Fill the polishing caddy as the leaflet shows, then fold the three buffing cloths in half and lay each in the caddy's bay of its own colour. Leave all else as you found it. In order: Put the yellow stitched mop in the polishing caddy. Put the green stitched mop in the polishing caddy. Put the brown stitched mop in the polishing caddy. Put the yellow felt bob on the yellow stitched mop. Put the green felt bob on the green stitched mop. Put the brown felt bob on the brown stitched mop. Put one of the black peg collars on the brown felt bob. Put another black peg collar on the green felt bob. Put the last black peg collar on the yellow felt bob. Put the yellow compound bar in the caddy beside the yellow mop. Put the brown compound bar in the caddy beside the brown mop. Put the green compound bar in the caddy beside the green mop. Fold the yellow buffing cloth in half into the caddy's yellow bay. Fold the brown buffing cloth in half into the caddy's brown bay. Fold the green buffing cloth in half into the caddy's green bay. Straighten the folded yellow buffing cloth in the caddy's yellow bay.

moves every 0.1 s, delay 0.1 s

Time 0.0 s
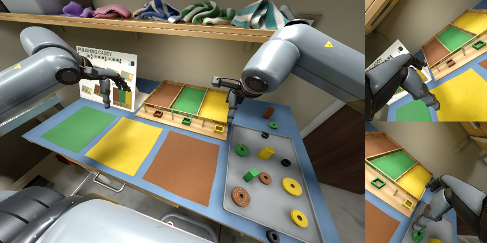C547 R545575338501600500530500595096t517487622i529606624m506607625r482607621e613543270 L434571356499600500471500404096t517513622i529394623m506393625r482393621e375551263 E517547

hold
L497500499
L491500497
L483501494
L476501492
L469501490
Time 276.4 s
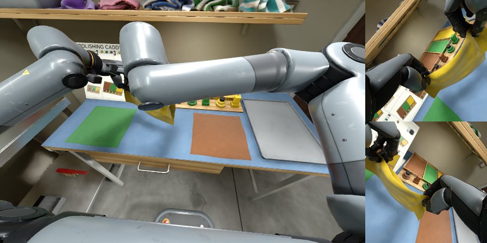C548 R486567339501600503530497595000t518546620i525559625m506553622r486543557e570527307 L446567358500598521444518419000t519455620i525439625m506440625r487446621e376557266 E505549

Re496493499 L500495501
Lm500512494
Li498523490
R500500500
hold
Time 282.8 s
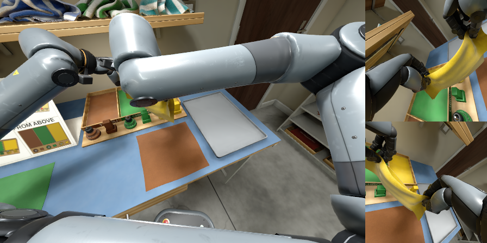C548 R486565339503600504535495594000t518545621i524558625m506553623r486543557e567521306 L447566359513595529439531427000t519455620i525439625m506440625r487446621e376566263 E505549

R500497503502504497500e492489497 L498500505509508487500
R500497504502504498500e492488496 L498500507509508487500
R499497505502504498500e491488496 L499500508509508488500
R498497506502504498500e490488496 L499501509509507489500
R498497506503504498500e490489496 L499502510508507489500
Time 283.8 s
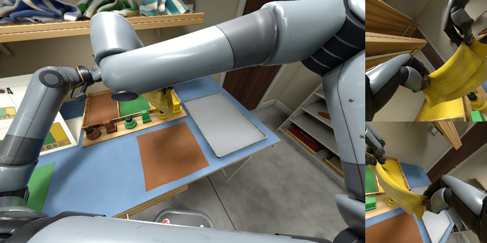C548 R484562346512599511548484586000t518545621i524558625m506552623r486543557e556509302 L447566371556570544444571458000t519454620i525439625m506440625r487446621e387591265 E505549

R495498508504504499500e487492495 L498502515503504495500
R495498509504504499500e486493495 L499502516503503497500
R495497509504503499500e486494496 L499502515502503498500
R497498505502502499500e491496497 L499501509
hold
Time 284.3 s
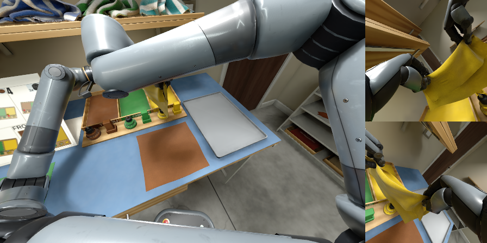C549 R482561350514598516553478582000t518545621i524558625m506552623r486543557e549506299 L447567378563565542446576464000t519454620i525439625m506440625r487446621e392594272 E505549

hold
hold
hold
hold
hold
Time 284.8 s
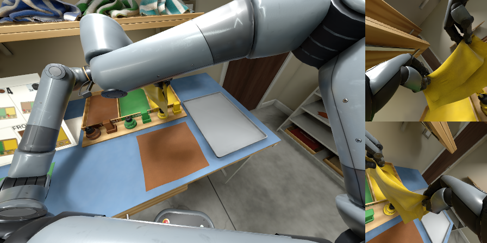C549 R482561350514598516553478582000t518545621i524558625m506552623r486543557e549506299 L447567378563565543446576464000t519454620i525439625m506440625r487446621e392594272 E505549

hold
hold
hold
hold
hold
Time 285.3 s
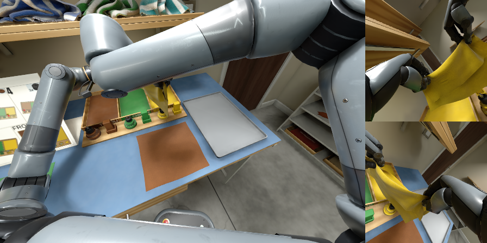C548 R482561350514598516553478582000t518545621i524558625m506552623r486543557e549506299 L447567378563565543446576464000t519454620i525439625m506440625r487446621e392594272 E505549

hold
hold
hold
R496499505502502500500e491495496 L500501509500501500500
R492498511504504500500e482492493 L500503519500502499500
R489498515505504500500e480497495 L499504526500502499500
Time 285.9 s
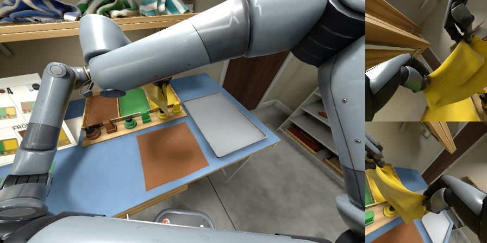C548 R480560352515597518554477581000t518545621i524558625m506552623r486543557e548505299 L447567381563565542446576464000t519454620i525439625m506440625r487446621e392593274 E505549

R487498517506504501500e480503499 L499505529500502499500
R486498518506504502500 L500505530
R485498518507503502500 L499505530501501500500
R484500519507502501500 L497504529
R483501519507501501500 L495503529
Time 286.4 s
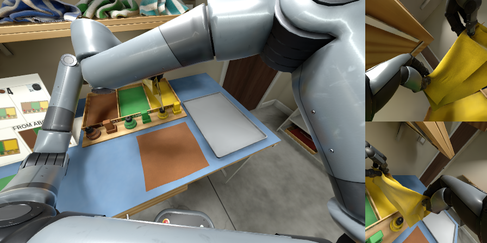C548 R472559363515595529561468573000t518545621i524558625m506552623r486543557e534508298 L446571398566564540446577467000t519454620i525439625m506440625r487446621e401589290 E505549

R483501519508499502500 L494504528
R484502519509497502500 L493504526500499501500
R484503519510495502500 L493504525500498502500
R483504518511493503500e495515506 L492505525500497502500
R484505517511492503500e499515507 L492505523500497502500
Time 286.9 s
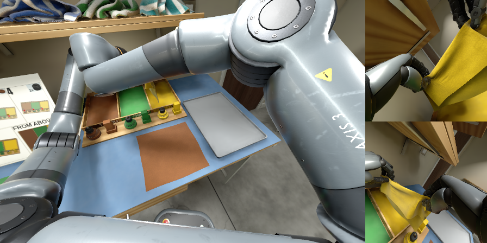C548 R463561374509589545557458571000t518545621i524558625m506552623r486543557e527515299 L443573412564565541445576465000t519454620i525439625m506440625r487446621e408580302 E505549

R487505516510492503500 L492504521500497502500
R490504512508494502500 L494503515500497502500
R493502508506496501500 L496502509500498502500
R496501503 L497501504
R499500501501499501500
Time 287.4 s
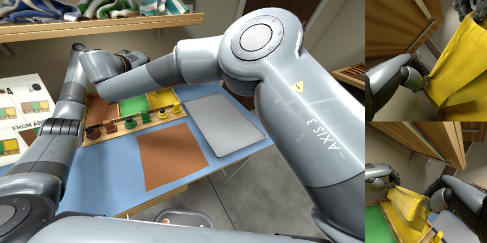C548 R457562380502583556552451570000t518545621i524558625m506552623r486543557e526519300 L439575419560567543444574463000t519454620i525439625m506440625r487446621e411574307 E505549

hold
hold
hold
hold
hold
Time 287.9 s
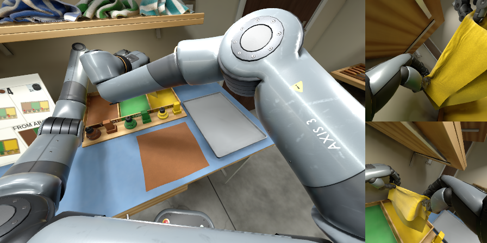C548 R457562381501583556552451570000t518545621i524558625m506552623r486543557e526519300 L439575419560567543444574463000t519454620i525439625m506440625r487446621e411574307 E505549

hold
hold
hold
hold
hold
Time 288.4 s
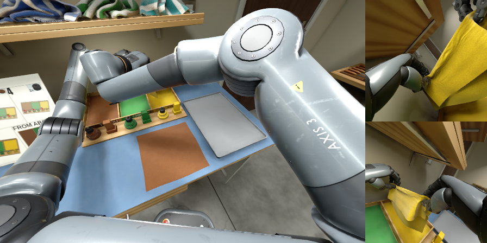C548 R457562381501583556552451570000t518545621i524558625m506552623r486543557e526519300 L439575419560567543444574463000t519454620i525439625m506440625r487446621e411574307 E505549

R497501500499498500500 L498501501
R494503501498496501500 L494502502500500501500
R491505502496495503500 L491504503499500502500
R488507502495494504500 L489506503499500503500
R487509503494493504500 L488508504499499504500
R488510503494493504500 L488508505499499505500
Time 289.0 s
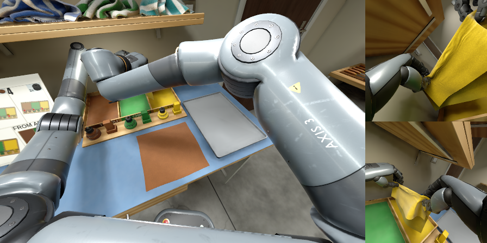C549 R452565381494586550547458577000t518545621i524558625m506552623r486543557e527521302 L435578421558570542442572462000t519454620i525439625m506440625r487446621e412569309 E505549

R490511503494494505500 L490510505498500506500
R492512503494495505500 L493510504498500507500
R495512502495496505500e503503502 L496511503498500508500
R497512501496497505500e504503503 L498512502497500508500
R500513501496499506500 L501513501496500509500
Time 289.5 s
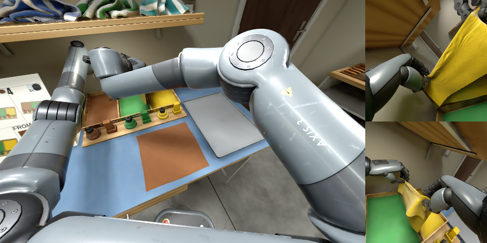C549 R448572383482590540543471586000t518545621i524558625m506552623r486543557e528524303 L430583422549578540433563460000t519454620i525439625m506440625r487446621e416561313 E505549

R502515501495502507500 L504515502496500510500
R505516502495506507500 L506516503496500511500
R507515503495507507500 L508515503497500511500
R508511503497505505500 L509511503498499507500
R508507503499503501500 L509509503499499504500
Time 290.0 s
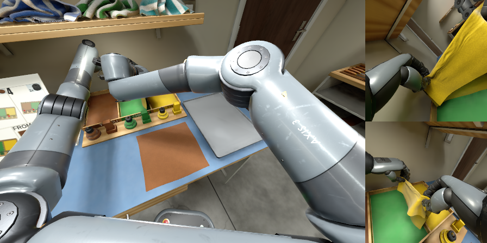C549 R449580384473590534552484584000t518546621i524558625m506552623r486543557e531529305 L432592423534588534423547456000t519454620i525439625m506440625r487446621e419561314 E505549

R510505503501502498500 L510506504
R512504504501502497500 L511505505500499502500
R514503506501503496500 L513504505
R515503506502503494500 L514504505
R514502506503503493500e497497498 L515503506501499501500
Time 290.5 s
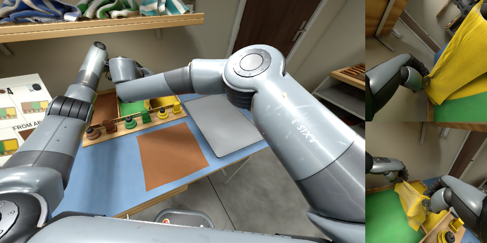C549 R456583387479591536555481581000t518545621i524558625m506552623r486543557e532530306 L438595426530589534422544454000t519454620i525439625m506440625r487446621e422562315 E505549

R513501505503504493500 L514502506
R511499504502503494500 L511500504
R508499503501502495500 L508499503
R505499502
R501500500
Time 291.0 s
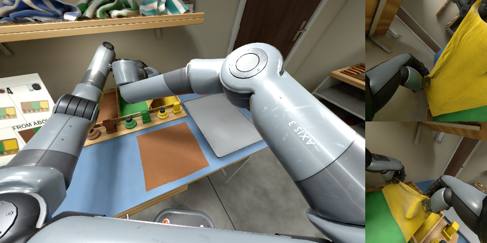C548 R462583389491591540556472578000t518545621i524558625m506552623r486543557e530529305 L444595428529589535422543454000t519454620i525439625m506440625r487446621e425562316 E505549

L500499500
hold
hold
L500500500
hold
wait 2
